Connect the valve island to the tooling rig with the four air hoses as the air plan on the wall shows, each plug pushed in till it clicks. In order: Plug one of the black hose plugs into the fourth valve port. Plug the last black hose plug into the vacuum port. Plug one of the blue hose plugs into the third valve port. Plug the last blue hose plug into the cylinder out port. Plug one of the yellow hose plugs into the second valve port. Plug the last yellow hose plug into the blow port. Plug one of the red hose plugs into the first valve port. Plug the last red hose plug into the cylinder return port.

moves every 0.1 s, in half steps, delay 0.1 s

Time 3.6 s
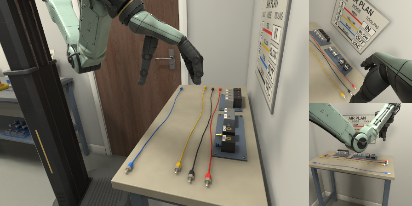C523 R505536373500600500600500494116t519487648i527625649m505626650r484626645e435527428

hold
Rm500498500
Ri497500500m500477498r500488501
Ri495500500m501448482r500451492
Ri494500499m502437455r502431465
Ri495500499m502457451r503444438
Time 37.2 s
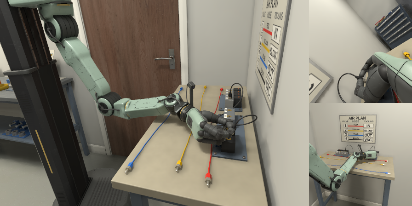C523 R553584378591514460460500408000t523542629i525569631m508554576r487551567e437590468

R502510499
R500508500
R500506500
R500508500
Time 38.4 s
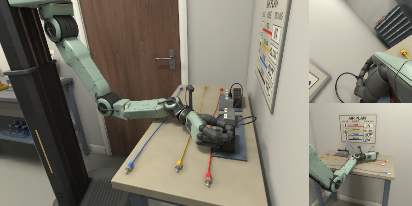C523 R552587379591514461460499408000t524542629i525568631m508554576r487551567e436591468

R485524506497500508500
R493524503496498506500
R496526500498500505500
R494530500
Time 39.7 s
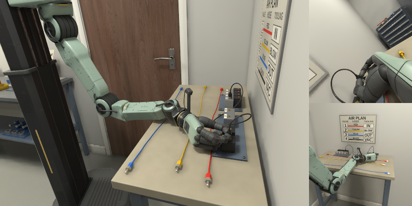C523 R551590379591516461461497408000t525542629i525568631m508554576r487552568e434592469

R497498503506502493500
R499498503
R499498503
hold
hold
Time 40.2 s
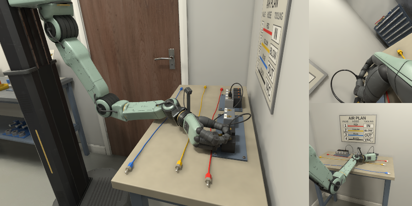C523 R551589379591515461460500408000t525542630i525568631m508554576r486552568e434592469

R499500503t500511494i502490494
R499502503t501500500i500499500
R499504503t500499500i500501500
hold
R501502502t500499500i500501500
R499498503t500498500i500501500
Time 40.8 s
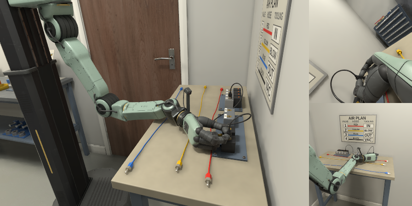C523 R550590380591514461460500408002t525541630i525570632m508554576r487552568e434592469

R485494506t500495500i499505500m500500501r500500501
R468488511501498502500t498493500i498510499m500499506r500498506
R447480514503496507500t498494499m500498509r500499506
R436472514505492511500m500499509r500499507
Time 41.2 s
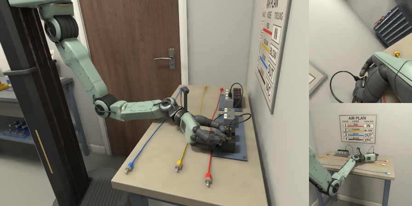C523 R545588382591516462461500408012t524535630i524577631m508553580r487550571e428595472

R442468518504488516500i500501500m500500506r500499506
R452468525506484519500m500500504r500498505
R459470531506482519500r500499503
R464470543504478520500
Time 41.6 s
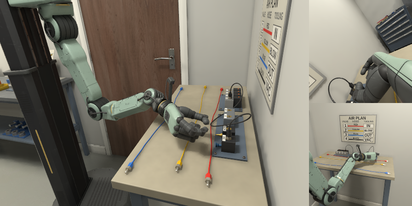C523 R533582387591529472470500405015t523533629i523580631m508552589r487548579e418598474

R472470577502468521500
R479472604500462520500
R488478616495460519500
R496482619491460519500
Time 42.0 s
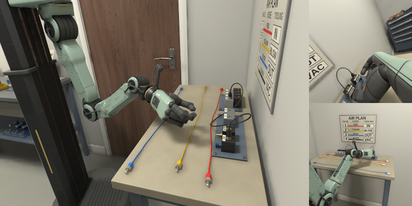C523 R527576406590543493494498400015t523533629i523580631m508552589r487549579e411601479

R501484619491460519500
R501488621488462518500
R502492623484462518500
R503496625481462517500
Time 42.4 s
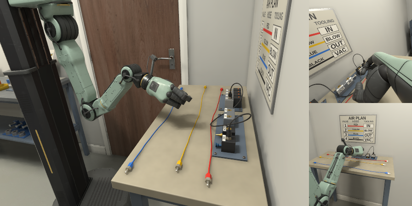C523 R526574434582556513523489403015t523533629i523580631m508552589r487549579e408602483

R505498624479464518500
R505502624478466520500
R505506624476466525500
R505510624476466530500
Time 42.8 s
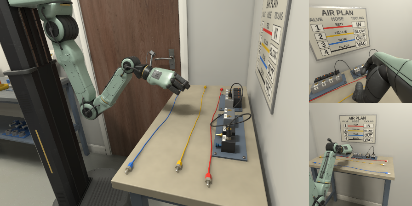C523 R526574462568570522549479415015t523533629i523580631m508552589r487549580e409602487

R506514626478466529500
R506522626476466532500
R505526624476468532500
R506530621476468532500
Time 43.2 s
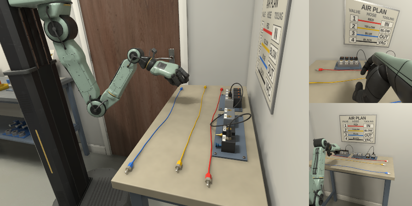C523 R526579489544587520573479435015t523533629i523580631m508552589r487549580e419600492

R507538619478468529500
R505542609479470528500
R504540592484474524500
R504536572489480520500
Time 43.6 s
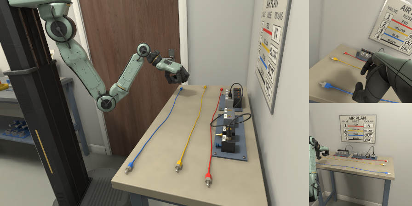C523 R525588514520597512589487457015t523533629i523580631m508552589r487549580e427597501

R502530551493484514500
R501522532495490509500
R499510513500496504500
hold
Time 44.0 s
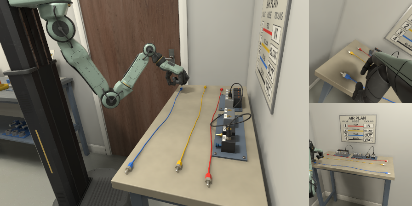C523 R525594524510599507594493466015t523533629i523580631m508552589r487549580e429595504

hold
R502500499500500500500
hold
R502502504
